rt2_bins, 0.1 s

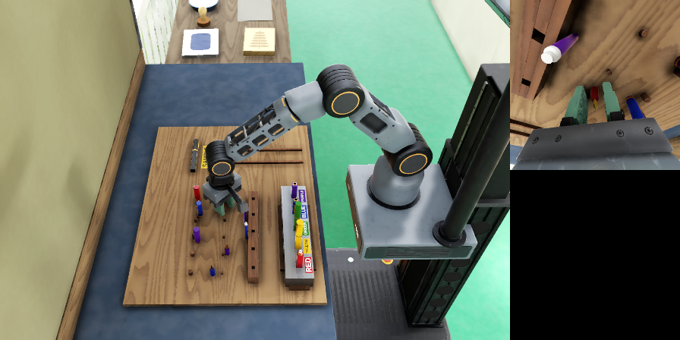R 561 85 36, 1 0 -100, 70 71 0, 27. Base. Camera 466 934 1088, 0 -68 -73, -100 0 -1

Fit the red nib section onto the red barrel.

0 128 128 128 128 128 128 231 128 128 128
